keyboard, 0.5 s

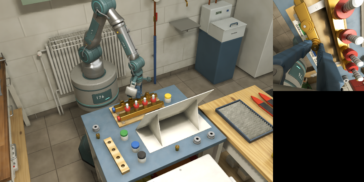R -38 1023 1223, 0 100 0, -23 0 -97, 21. Base. Camera 1973, -3 63 78, 100 5 0

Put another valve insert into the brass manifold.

> z10
